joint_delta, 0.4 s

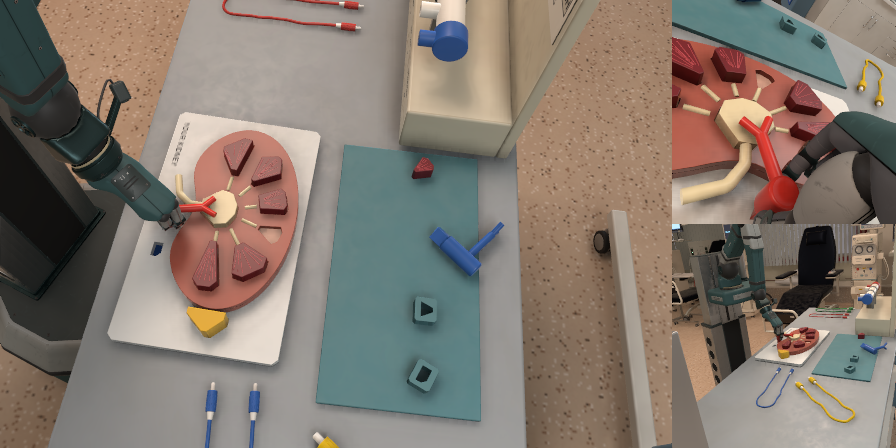R joints 4 40 144 -36 12, 416 -1 900, -7 13 -99, 97 -24 -10, 11, tips 16 29 124, 16 66 125, 7 45 63. Torso joints 752. Camera 779 -253 1664, -15 42 -90, 90 44 5

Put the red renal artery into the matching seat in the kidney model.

R503512496491498489t501507498i501492498m500500500
